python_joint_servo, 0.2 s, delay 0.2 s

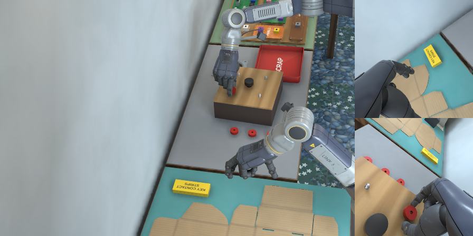R joints 24 81 -78 53 105 -73 -57, 602 -76 97, 0 -1 -100, 14 99 -1, 20, tips 17 23 124, 16 69 125, 7 45 63, -9 41 57, -22 41 52. L joints 61 56 -44 102 47 -98 8, 500 357 163, 0 0 -100, -100 0 0, 96, tips 15 12 123, 23 -106 124, 6 -106 125, -10 -40 66, -21 -39 60. Torso joints 511. Base. Camera 424 1342 1288, 19 -71 -67, -98 -17 -10
right.servo_j([0.413, 1.413, -1.359, 0.929, 1.841, -1.269, -1.003])
right.gripper.move(0.020)
right.move_thumb(0.017, 0.023, 0.124)
right.move_index(0.016, 0.069, 0.125)
right.move_middle(0.007, 0.045, 0.063)
right.move_ring(-0.009, 0.041, 0.057)
right.move_little(-0.022, 0.041, 0.052)
left.servo_j([1.062, 0.979, -0.762, 1.779, 0.822, -1.710, 0.137])
left.gripper.move(0.096)
left.move_thumb(0.015, 0.012, 0.123)
left.move_index(0.023, -0.106, 0.124)
left.move_middle(0.006, -0.106, 0.125)
left.move_ring(-0.010, -0.040, 0.066)
left.move_little(-0.021, -0.039, 0.060)
torso.move(0.511)
base.move(0.000, 0.000, 0.000)

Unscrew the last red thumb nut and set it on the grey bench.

right.servo_j([0.557, 1.476, -1.549, 1.324, 1.458, -0.922, 0.012])
right.gripper.move(0.019)
right.move_thumb(0.016, 0.023, 0.124)
right.move_index(0.016, 0.071, 0.125)
right.move_middle(0.006, 0.044, 0.073)
right.move_ring(-0.010, 0.040, 0.063)
right.move_little(-0.021, 0.040, 0.057)
left.servo_j([1.062, 0.976, -0.764, 1.778, 0.819, -1.707, 0.135])
left.move_ring(-0.010, -0.040, 0.067)
left.move_little(-0.022, -0.039, 0.060)
torso.move(0.513)
